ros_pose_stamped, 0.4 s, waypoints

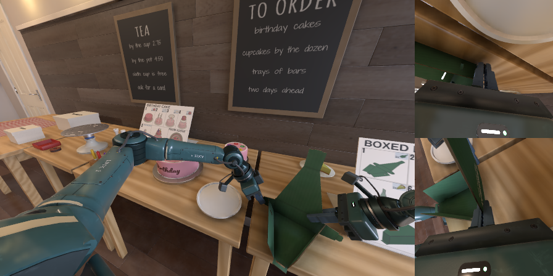R 517 -67 57, 11 70 -70, 99 -15 1, 2. L 528 82 32, 26 -49 -83, 89 47 0, 4. Base. Head 32 23. Camera 108 49 432, 78 49 -39, 53 -85 0
right_pose: {position: {x: 0.5169, y: -0.0666, z: 0.0568}, orientation: {x: -0.698, y: -0.604, z: -0.294, w: 0.249}}
right_gripper: {position: 0.0016}
left_pose: {position: {x: 0.5282, y: 0.0820, z: 0.0322}, orientation: {x: 0.495, y: 0.819, z: -0.149, w: 0.250}}
left_gripper: {position: 0.0041}
base: {forward: 0.0000, left: 0.0000, turn_left: 0.000}
head: {pan: 0.555, tilt: 0.400}

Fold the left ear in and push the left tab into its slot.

right_pose: {position: {x: 0.5168, y: -0.0662, z: 0.0568}, orientation: {x: -0.696, y: -0.606, z: -0.294, w: 0.249}}
right_gripper: {position: 0.0038}
left_pose: {position: {x: 0.5223, y: 0.0754, z: 0.0323}, orientation: {x: 0.246, y: 0.924, z: -0.069, w: 0.285}}
left_gripper: {position: 0.0060}
base: {forward: 0.0000, left: -0.0002, turn_left: 0.000}
